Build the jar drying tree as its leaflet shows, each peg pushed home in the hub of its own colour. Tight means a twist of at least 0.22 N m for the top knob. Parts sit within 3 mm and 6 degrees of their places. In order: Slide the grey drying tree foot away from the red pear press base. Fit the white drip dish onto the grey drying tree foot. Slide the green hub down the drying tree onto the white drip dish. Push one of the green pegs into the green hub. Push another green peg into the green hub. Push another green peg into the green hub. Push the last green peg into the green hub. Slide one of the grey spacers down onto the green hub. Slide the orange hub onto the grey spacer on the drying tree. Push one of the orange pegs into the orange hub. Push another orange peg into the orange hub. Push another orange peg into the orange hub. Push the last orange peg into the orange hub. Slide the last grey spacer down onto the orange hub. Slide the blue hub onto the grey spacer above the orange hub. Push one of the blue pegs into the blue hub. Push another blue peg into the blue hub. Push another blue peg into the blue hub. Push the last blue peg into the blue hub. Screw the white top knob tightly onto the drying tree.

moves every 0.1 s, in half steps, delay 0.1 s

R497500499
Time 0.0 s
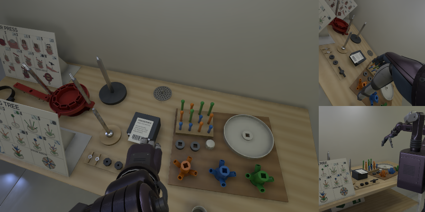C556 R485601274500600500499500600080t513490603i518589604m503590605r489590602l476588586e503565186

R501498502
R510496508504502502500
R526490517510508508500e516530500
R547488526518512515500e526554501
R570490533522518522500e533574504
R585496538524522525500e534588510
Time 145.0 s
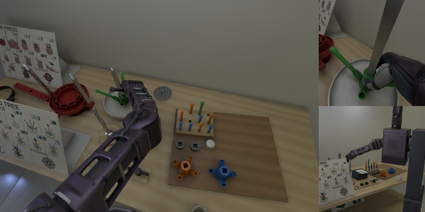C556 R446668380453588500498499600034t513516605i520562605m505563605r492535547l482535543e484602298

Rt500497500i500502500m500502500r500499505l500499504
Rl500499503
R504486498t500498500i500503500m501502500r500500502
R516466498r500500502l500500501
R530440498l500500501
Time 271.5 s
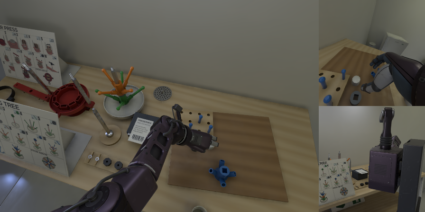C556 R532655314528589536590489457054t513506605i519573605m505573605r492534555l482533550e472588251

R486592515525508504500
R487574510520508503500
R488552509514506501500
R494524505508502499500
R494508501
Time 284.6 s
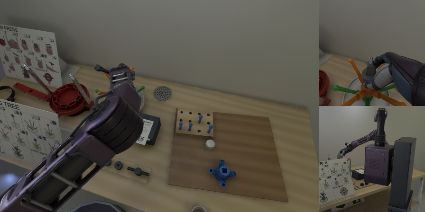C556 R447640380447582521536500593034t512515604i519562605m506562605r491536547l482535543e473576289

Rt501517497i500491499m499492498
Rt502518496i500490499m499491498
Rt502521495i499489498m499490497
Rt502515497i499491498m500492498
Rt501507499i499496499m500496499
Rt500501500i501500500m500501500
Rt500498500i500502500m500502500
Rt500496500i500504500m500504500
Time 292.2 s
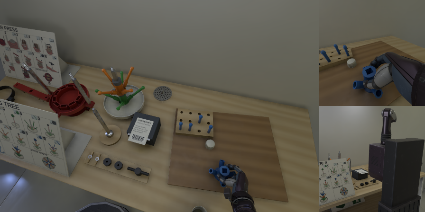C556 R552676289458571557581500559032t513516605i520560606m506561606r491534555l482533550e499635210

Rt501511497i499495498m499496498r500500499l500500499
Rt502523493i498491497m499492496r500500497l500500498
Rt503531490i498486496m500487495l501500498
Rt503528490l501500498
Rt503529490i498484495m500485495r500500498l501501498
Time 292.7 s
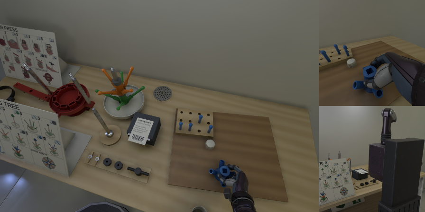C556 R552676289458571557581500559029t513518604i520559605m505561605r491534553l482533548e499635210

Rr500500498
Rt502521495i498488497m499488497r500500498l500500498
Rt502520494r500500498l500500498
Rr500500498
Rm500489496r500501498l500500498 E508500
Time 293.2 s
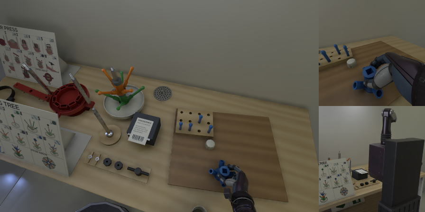C556 R552676289458571557581500559029t513518604i520559605m505560605r492534550l482533545e499635210

E530498
E563494
Rt501521494i499489497r500501498l500501499 E596491
E621488
E631487
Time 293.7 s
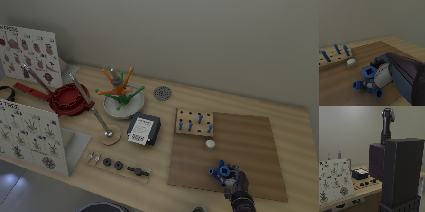C556 R552676289458571557581500559029t512517604i520559605m505560605r492535548l482534543e499635210

E625488
E603490
E569494
hold
hold
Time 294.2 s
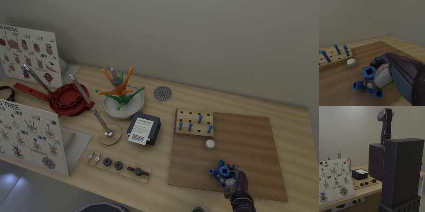C556 R552676289458571557581500559029t512517604i520559605m505560605r492535547l482534543e499635210

hold
hold
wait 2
R495474503
R487450509
R466436528500498500500e515454473
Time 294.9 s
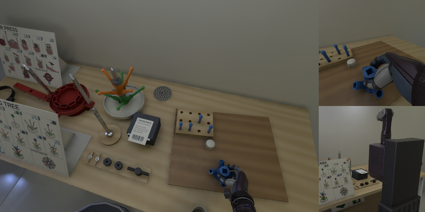C556 R551674289458571557581500559029t512517604i520558605m505560605r492535547l482534543e499634209

R440438547500496500500t503524493i498488497m499488496r500501500l500501500
R424442563500496500500t503527491i498487496m499487495
R419446566500496500500t504530490i498485496m499486495
R421450568500496500500
R421452568500496500500
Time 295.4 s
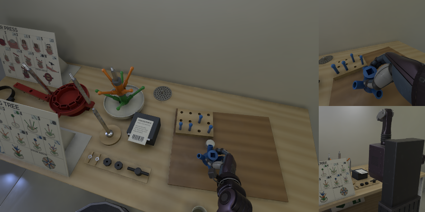C556 R537660301457571556579500561028t512518604i520558605m505560605r492536547l481535543e504621205

R421450568500496500500t503529490
R419450569
R419450569503496501500
R419452569503496501500
R419452566500496500500
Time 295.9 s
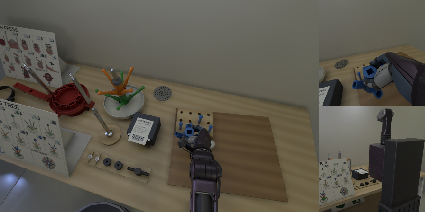C556 R517647319456571554577500564028t512518604i520558605m504560605r492536547l481535543e505622214

R419452566500496500500
R419450569500496500500
R419450569502496499500
R419450566502496499500
R421452565500496500500
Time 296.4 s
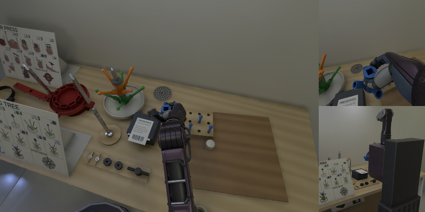C556 R497635336454571553575499566028t512518604i520558605m504560605r492536547l481535543e501629234

R419452566500496500500
R419452566500496500500
R419452566502496499500e474468583
R419452566502496499500e478450575
R421450565502496499500e474444573
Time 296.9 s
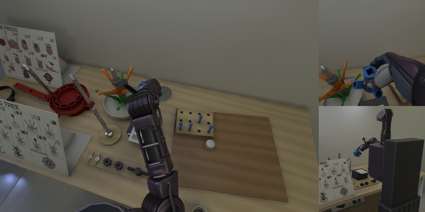C556 R477623353452571551573499569028t512518604i520558605m504560605r492536547l481535543e494627257

R420450564500496500500e468442570
R420452564500496500500e457446572
R420452564
R421454565502496499500t502529490
R427462559
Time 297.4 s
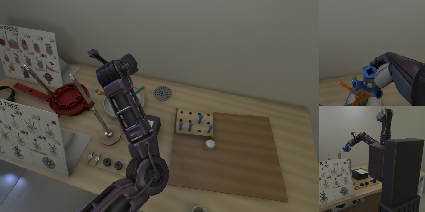C556 R457611371451572549570499571028t512518604i520558605m504560605r492536547l481535543e484614276

R446490541500498500500
R470516523
R490520507
R497508499
hold
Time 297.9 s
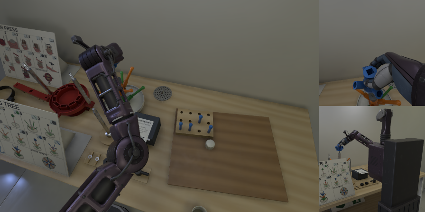C556 R446610380450572548569499572028t512518604i520558605m504560605r492536547l481535543e474610285

hold
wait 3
R497502499499500498500
R497504499498498497500
R497506499498498497500
R500506500496500498500
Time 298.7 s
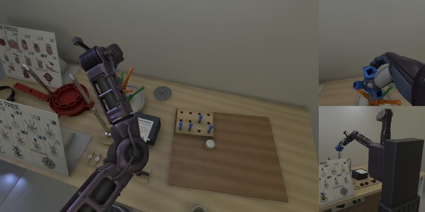C556 R446611380451573548569499573028t512518604i520558605m504560605r492536547l481535543e473611285

R499508498
R497508499499500498500
R496510498
R497510499
R499510498
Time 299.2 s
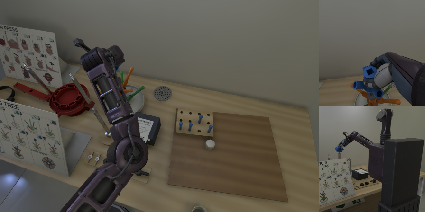C556 R446613381451574546569499573028t512518604i520558605m504560605r492536547l481535543e473611285

R499512498
R496512498
R496510498
R497510499
R499510498
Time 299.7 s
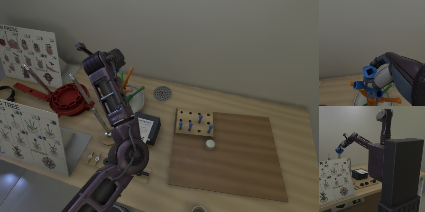C556 R446616381451574546569499573028t512518604i520558605m504560605r492536547l481535543e473613285

R499512498
R496510498
R496508498
hold
hold
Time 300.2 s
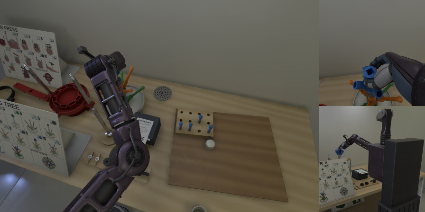C556 R446619381451574546568499573028t512518604i520558605m504560605r492536547l481535543e474615284

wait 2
R497510499i498484495m501485494
R497522499500498500500
R499536498500496500500e506516491
R499542498500496500500i497485495m499486495e508516490
R497540499500496500500
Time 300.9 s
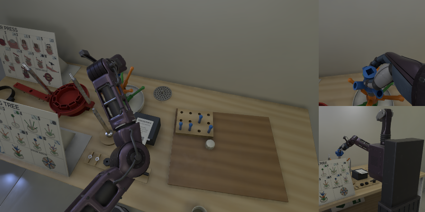C556 R446624381451574546568499574028t512518604i521558605m506560605r492536547l481535543e474617283

R497532499500496500500t502526492i497487496m499488496
R496518498t502521494i498489497m500490497
Ri499489497
hold
hold
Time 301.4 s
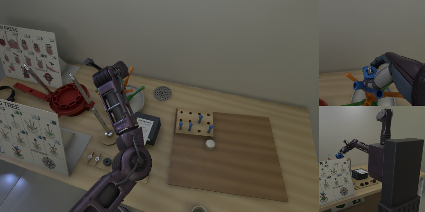C556 R446631380450574544566500575029t512518604i519558605m505560605r492536547l481535543e475620282

R497498499t501511498i499494499m500495499
Rt500500501i499500500m500499500
Rt500498500i499502500m500502500
Rt500496500i500504500m500504500
Rt500495499i500507499m500507499r500500501l500500501
Rt501496500i501506500m500506500r500500503l501498504
Rt501499500m500502500r500498505l500499503
Ri501501500r500499503l501498505
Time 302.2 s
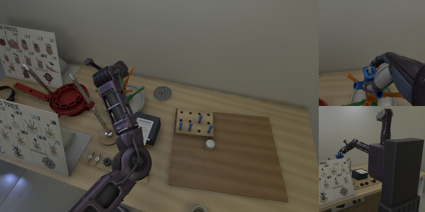C556 R446630381450574544566500575043t512511604i519566605m506567605r492536549l482534545e475620282

R504488492t501495500i500506500m500505500r500498503
R518468480r500499503
R540456466499502498500t500506500i500495500m500495500r500499504l500500502
R566458455496508498500t500512500i500488500m500488500
R586482452493516497500
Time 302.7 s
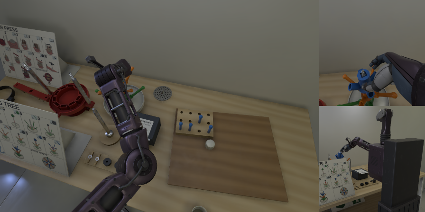C556 R452625376451575545567500574044t513511605i520568606m506567605r492534555l482533550e478619280

R593516456489524495500t500505499i500499499m500498499
R597540461488528493500t501514497i499495499m500494498r500500498l500500498
R597548466488530493500t500503499i500496499m500497499r500500499l501500500e532506462
R597550466489530495500t501512497i499490498m499492498r500500498l500500498
R596548464489530495500t500495501i501502500m500502501r500500501l500500501
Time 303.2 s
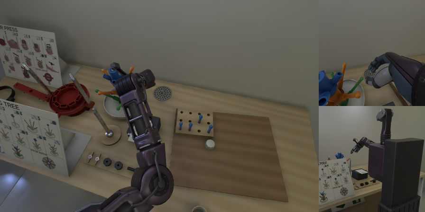C556 R478631366464580548582502558018t513526603i519557605m506557604r492534554l482533549e488619270

R596548464487530495500t499494501i501503501
R597548466487530495500t499492502
R596546467488530493500
R596546464488530493500
R599546464488530493500e510498486
